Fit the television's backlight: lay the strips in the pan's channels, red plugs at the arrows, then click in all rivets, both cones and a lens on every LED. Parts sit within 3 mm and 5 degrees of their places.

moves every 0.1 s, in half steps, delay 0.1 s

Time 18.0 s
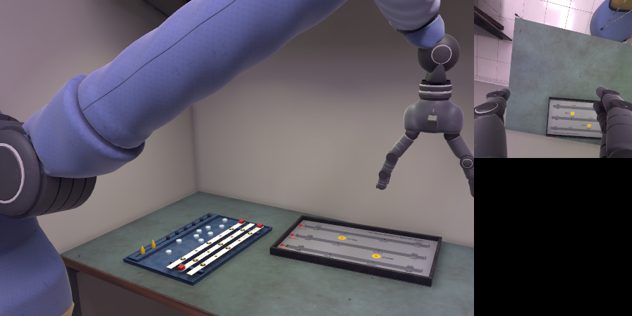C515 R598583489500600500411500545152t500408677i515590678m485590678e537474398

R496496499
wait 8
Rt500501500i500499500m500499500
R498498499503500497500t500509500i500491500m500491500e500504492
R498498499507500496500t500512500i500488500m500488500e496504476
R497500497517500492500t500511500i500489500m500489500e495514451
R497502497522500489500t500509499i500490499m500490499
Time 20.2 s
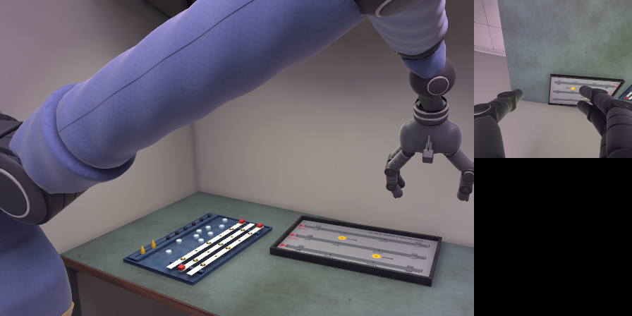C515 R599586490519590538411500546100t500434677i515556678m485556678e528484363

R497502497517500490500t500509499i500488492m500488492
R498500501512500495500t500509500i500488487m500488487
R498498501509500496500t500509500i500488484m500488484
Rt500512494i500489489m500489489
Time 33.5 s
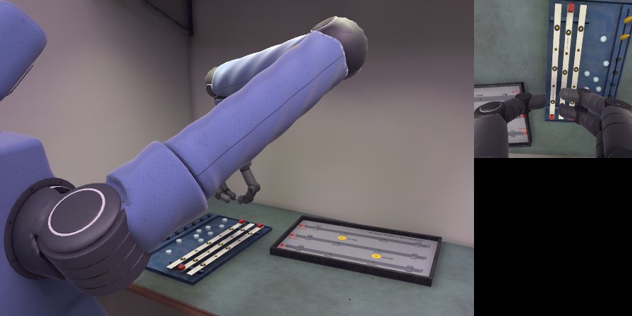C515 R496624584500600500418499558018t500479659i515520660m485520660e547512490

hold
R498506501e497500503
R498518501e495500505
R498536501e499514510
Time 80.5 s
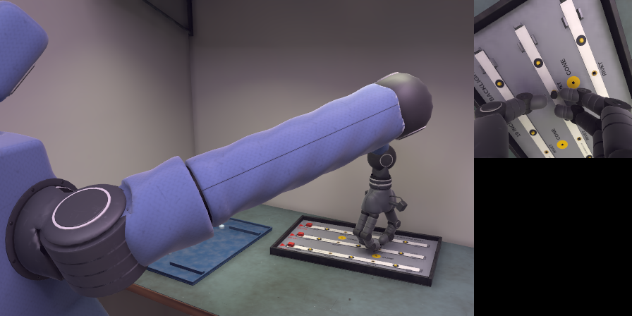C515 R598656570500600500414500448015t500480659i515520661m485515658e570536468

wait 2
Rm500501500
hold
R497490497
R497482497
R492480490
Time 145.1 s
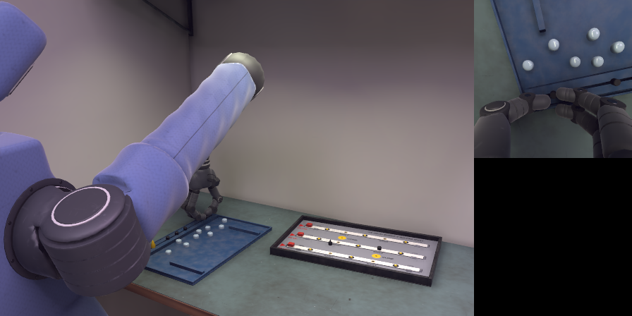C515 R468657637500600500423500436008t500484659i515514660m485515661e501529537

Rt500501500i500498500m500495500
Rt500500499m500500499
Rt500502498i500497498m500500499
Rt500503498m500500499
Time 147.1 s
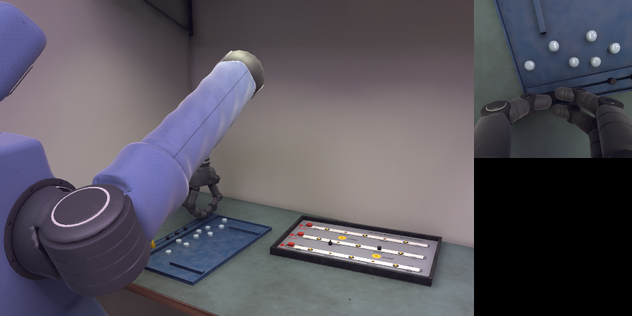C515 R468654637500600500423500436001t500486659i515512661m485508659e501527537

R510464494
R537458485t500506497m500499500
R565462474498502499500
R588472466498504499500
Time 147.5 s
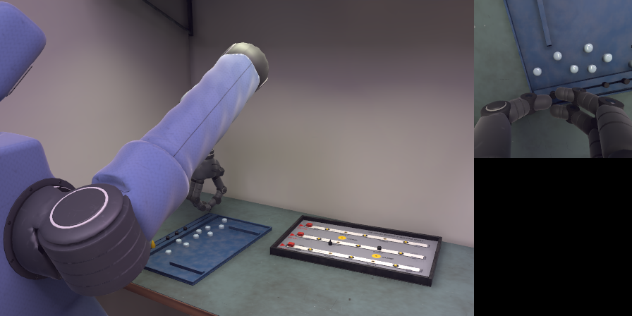C515 R472648636500600500423500436001t500486659i515513661m485506658e503523534

R597482465500506500500
R599490465500508500500e573514462
R599496463498508499500e568520465
R601498464498508499500e560514465
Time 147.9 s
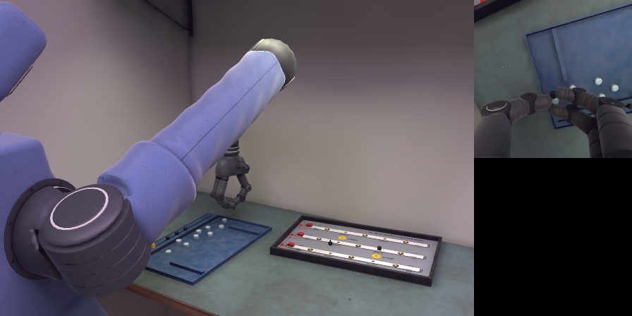C515 R495644627500600500420500440000t500487659i515513661m485506658e518521525

R601496464500508500500e554506463
R599496463501510498500e547504463
R599496463499510498500
R599498465498510499500e551524466
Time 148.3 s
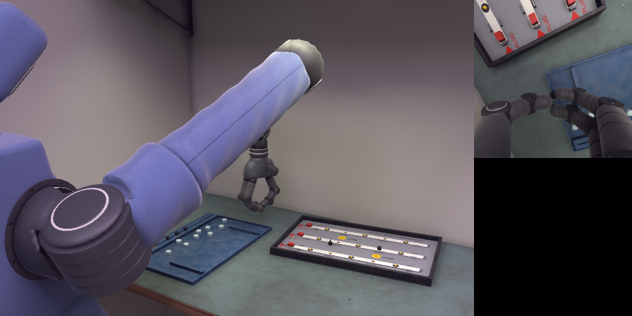C515 R518644619500600500416500446000t500487659i515513661m485506658e531522515

R599498465500508500500e558534464
R599498463500508500500
R599496463499510498500
R599494465499510498500
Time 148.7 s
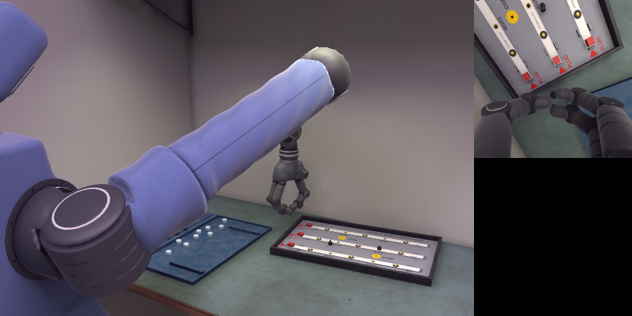C515 R541644611499600500413499452000t500487659i515513661m485506658e543526505

R599496465501510498500
R599498463500510500500e529512471
R599496463500508500500e523510477
R601496464501508498500e522514479
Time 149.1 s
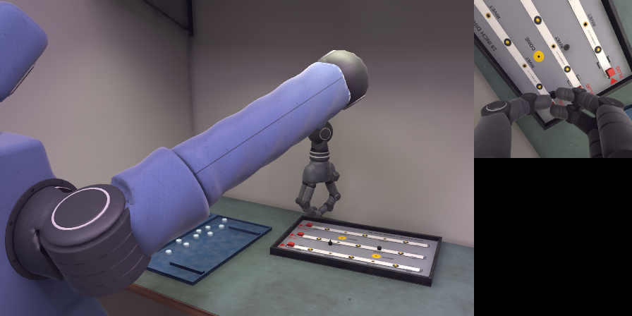C515 R564644603499600500409499458000t500487659i515513661m485506658e550527497

R599496465501510498500e519518484
R599498463499510498500e515520490
R599498463499508498500e512520493
R599504465501506498500e516532496
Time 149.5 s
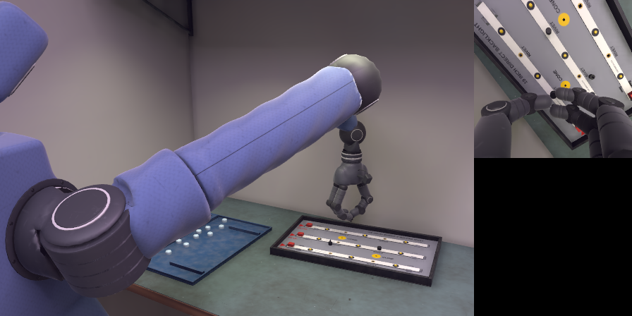C515 R587644595500600499407499464000t500487659i515513661m485506658e555529492

R592512467501504498500e518548501
R576524473e515552506
R553534479500502500500e508544510
R524532490t500505497i500491495e503536513
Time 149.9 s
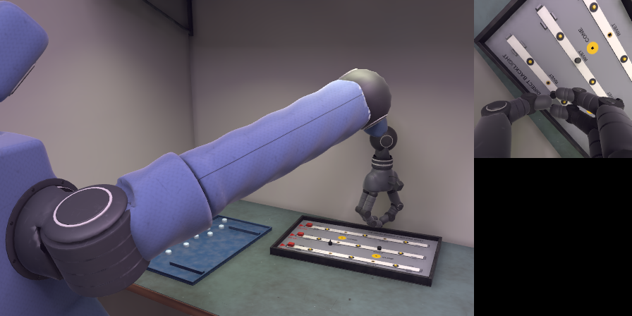C515 R606649588499600500406499467000t500487659i515513661m485506658e559536489

R503522497
R496512499
R496502499501500498500
hold
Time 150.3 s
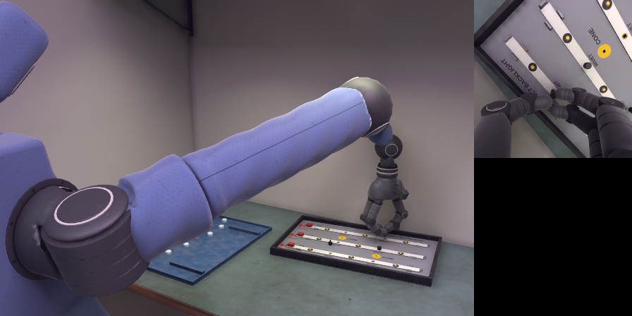C515 R608654588499600500405499467000t500487659i515513661m485506658e560540490

hold
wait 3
R496500499
R498504499
R498506499
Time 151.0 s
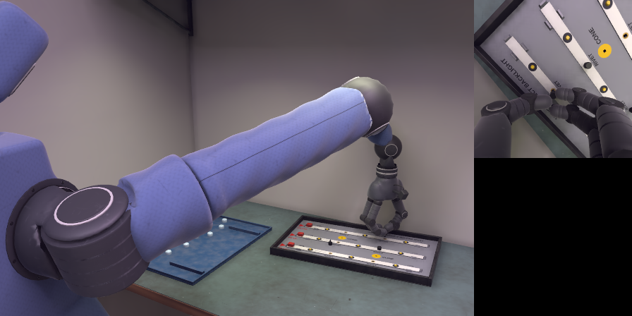C515 R608654588500600500405500467000t500487659i515513661m485506658e560540490

R498504499
R496500499
hold
hold
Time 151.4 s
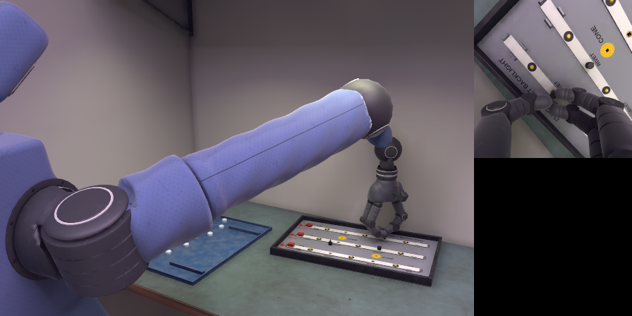C515 R608655588500600500405500467000t500487659i515513661m485506658e560541490

hold
R500498500t500507497i500490494m500498499
R502498501t500513492i500485491m500493496
Rt500520487i500480487m500488493
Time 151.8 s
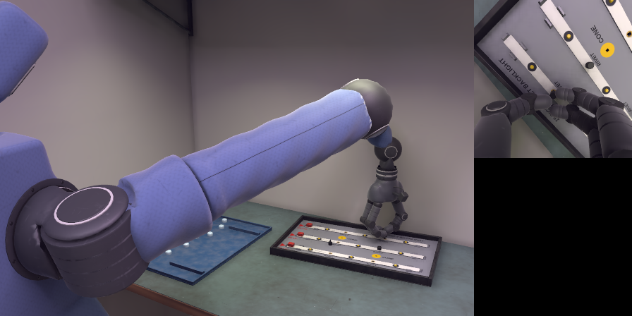C515 R608655588500600500405500467000t500487659i515513661m485506658e560541490

Rt500520486i500479487m500490493
Rt500521485i500477486m500492495
hold
hold
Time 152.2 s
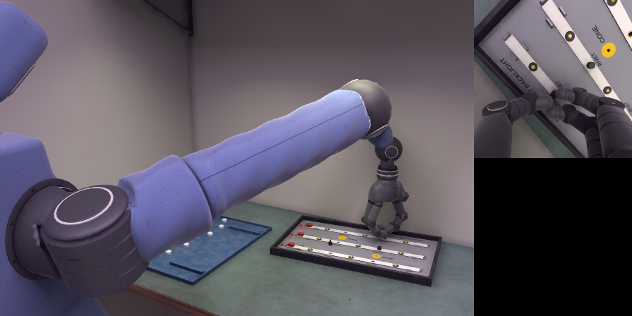C515 R608655588500600500405500467000t500488660i515514661m485500655e560541491

Ri500476486m500492495
hold
hold
R498502499
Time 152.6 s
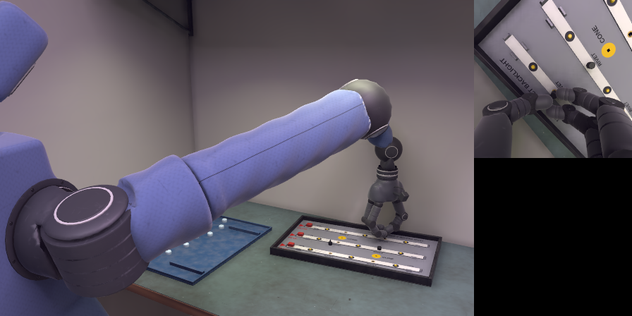C515 R608655588500600500405500467000t500488660i515514661m485499656e560541491

R498506499
R499510498
R499512498
hold
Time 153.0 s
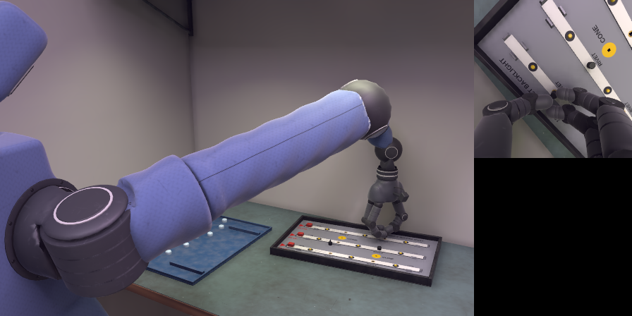C515 R608656588500600500405500467000t500488660i515514661m485499656e560542491

hold
R498506499
R498500499
hold
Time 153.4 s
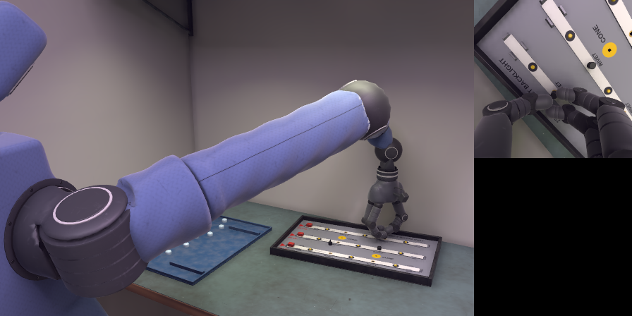C515 R608656588500600500405500467000t500488660i515514661m485499656e560542491

hold
hold
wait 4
Rt500511494i500487494m500496498
R499498498t500499500i500499500m500499500
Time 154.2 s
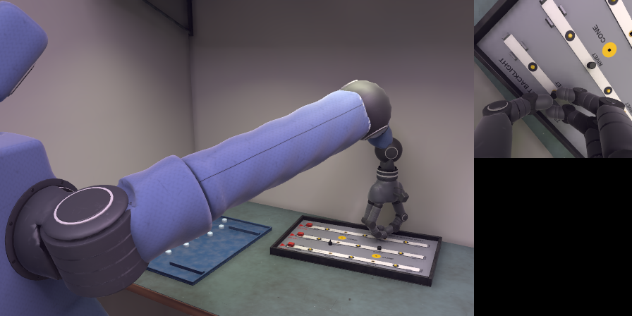C515 R608656588500600500405500467000t500488660i515514661m485499656e560542491

Rt500498500i500501500m500501500
Rt500497500i500503500m500503500
Rt500496500i500505500m500505500
Rt500493500i500508500m500514502
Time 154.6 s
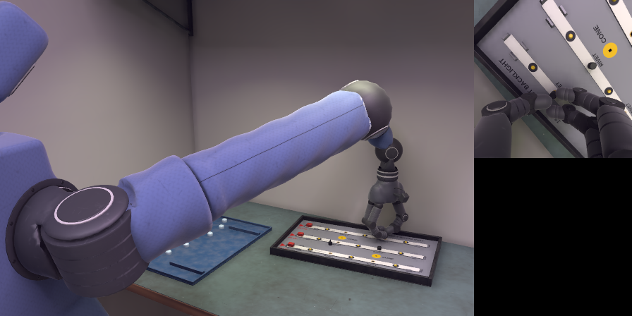C515 R609656588500600500405500467000t500486660i515514661m485500656e560542490

Rt500495499i500504499m500514503
R496496499i500501499m500512503
Ri500498499m500507502
hold
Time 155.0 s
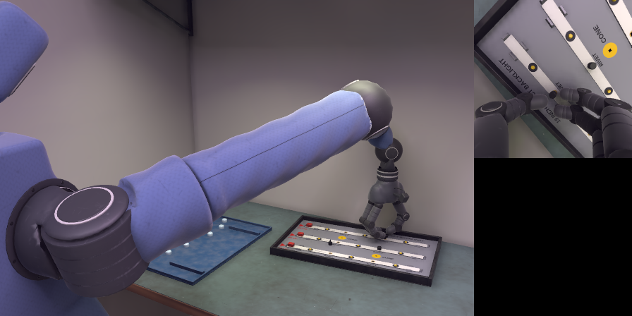C515 R608656588500600500405500467014t500480659i515520660m485514658e560542490

Rm500502501
hold
Rm500501501
R496494499
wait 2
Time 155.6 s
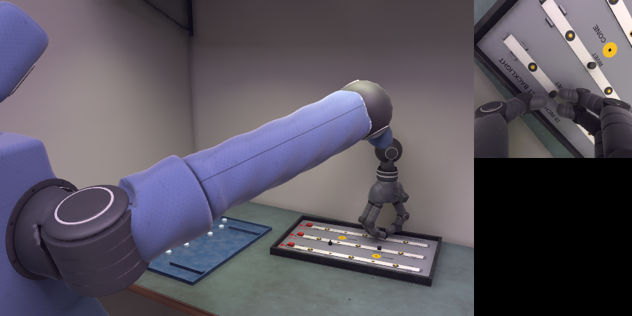C515 R608656588500600500405500467015t500480659i515518660m485517660e560542490

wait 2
R499488498
R497480497
R491480489
R484486483
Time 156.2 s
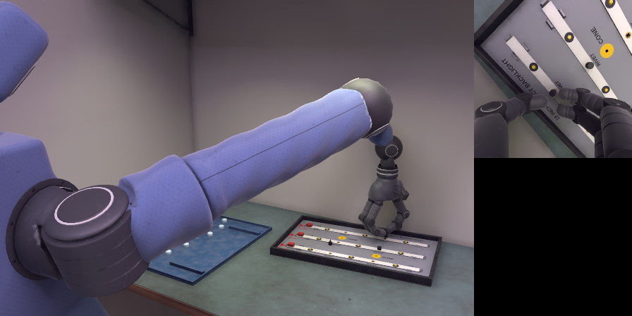C515 R608654588500600500406500467015t500480659i515518660m485517660e560541490

R486496482
R489506487
R491510493
R494512498
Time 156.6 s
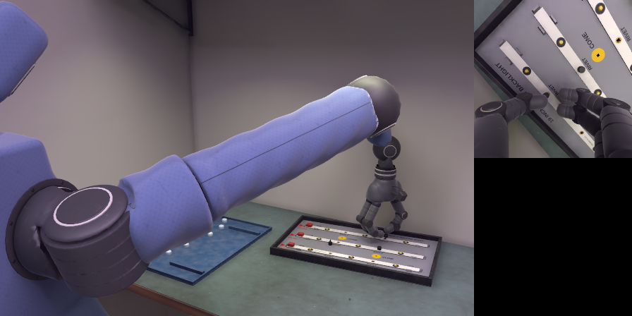C515 R606654585500600500405500467015t500480659i515518660m485517660e562539485

R496514499
R498518499t500499501
R499524498
R499528498t500498504
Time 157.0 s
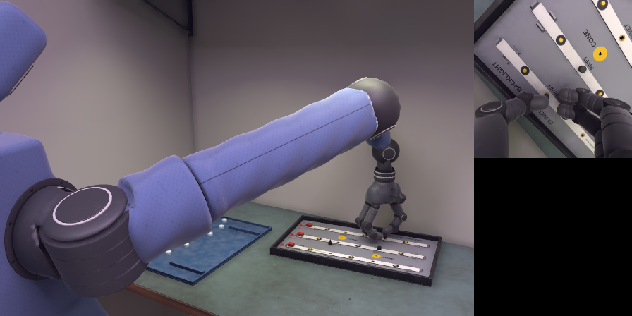C515 R606656585500600500405500467013t500482655i515518660m485517660e563540486

R497530497t500497506
R497532497t500496507
Rt500493509
R495524495t500492510
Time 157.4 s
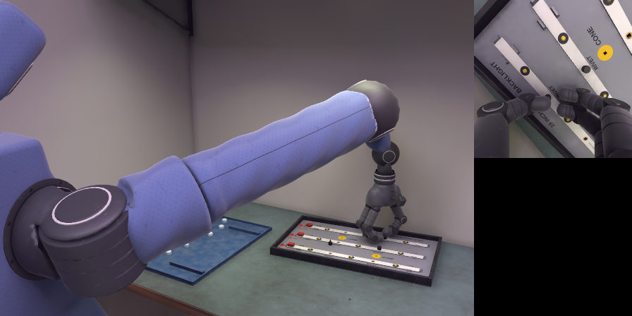C515 R606658586501600501405501468010t500486653i515518660m485517660e563542486

Rt500490511
Rt500489512
R495522495t500483513i500504500m500505500
R495514495t500481513
R497500495t500479513
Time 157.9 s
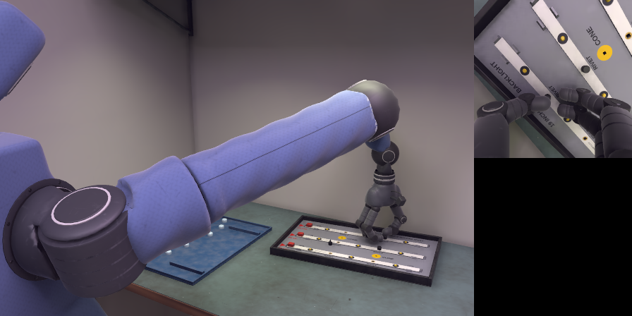C515 R606658586501600501405501468011t500485654i515519660m485518660e563542486

R499478496t500479512
R497458495t500481510e489480509
R483450493499496502500t500494502
R465448490499488502500t500508495
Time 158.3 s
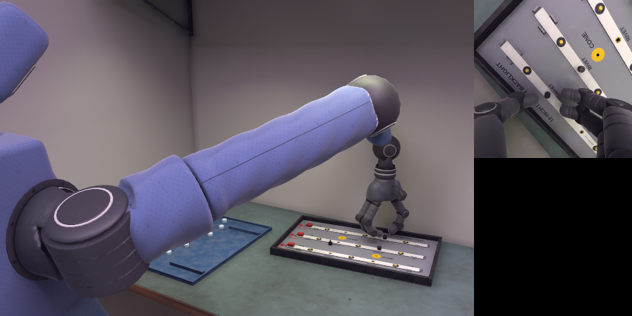C515 R606652585500600500406500467036t500463667i515522660m485522660e562539485

R451464489499478504500t500512493
R445480489497472503500t500510494
R444490486497468503500
R443492488497466503500
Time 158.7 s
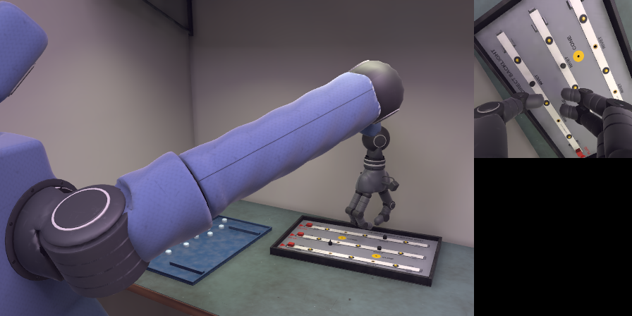C515 R595646583499600499413498451025t500474660i515522660m485522660e562532481

R444494486497466503500t500501499
R443496488497466503500
R443496488496466505500
R443496488496466505500e489486509
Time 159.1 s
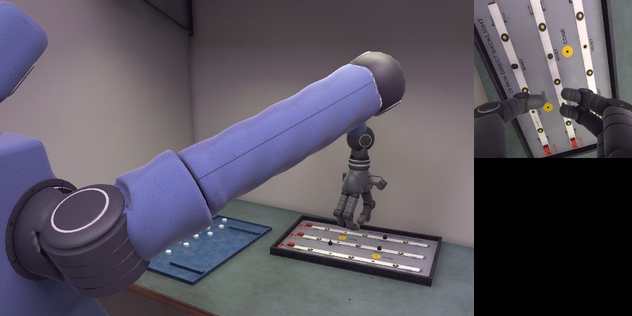C515 R583645581497600497429495430024t500476659i515522660m485522660e562527479

R443498488497466503500
R443500488497466503500
R444506486498472501500
R447512488498480501500
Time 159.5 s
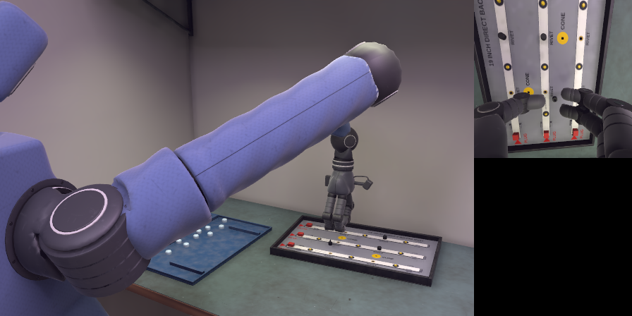C515 R572645579496600494447493416024t500476658i515522660m485522660e560523479

R465516492
R485516496e508528508
R496510499
hold
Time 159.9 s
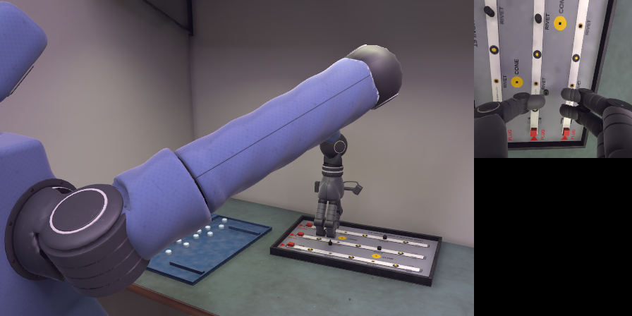C515 R565650577496600492455491411024t500476658i515522660m485522660e561524479

R496496499500498500500
Re505518504
R498496499500500500500
hold
